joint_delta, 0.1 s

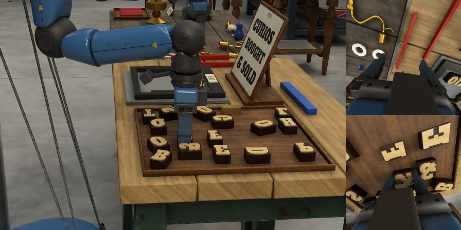R joints 35 -3 105 0 -102 -20, 354 -407 26, 0 0 -100, -25 -97 0, 49. L joints 7 23 81 0 -104 -7, 570 274 82, 0 0 -100, 0 -100 0, 94. Torso joints 739. Base. Camera 39 -1546 536, 23 90 -36, 97 -24 2

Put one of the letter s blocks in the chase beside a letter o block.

R500503523500474500490 B500500500
